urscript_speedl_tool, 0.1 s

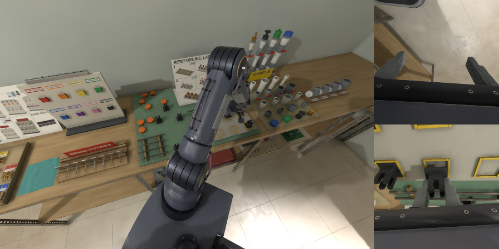R 262 681 576, -2 91 41, -95 10 -28, 24. L -463 482 -263, 0 100 0, -41 0 -91, 110. Base. Head -66 54. Camera 745, 0 81 58, 100 0 0

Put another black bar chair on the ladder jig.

speedl(in_tool([0.005, 0.001, 0.018, 0.00, 0.00, 0.00]), a=5) # right
rq_move(255) # right
speedl(in_tool([0.000, 0.000, 0.000, 0.00, 0.00, 0.00]), a=5) # left
rq_move(0) # left
set_base([0.000, 0.000, 0.00])
set_head([0.00, 0.00])
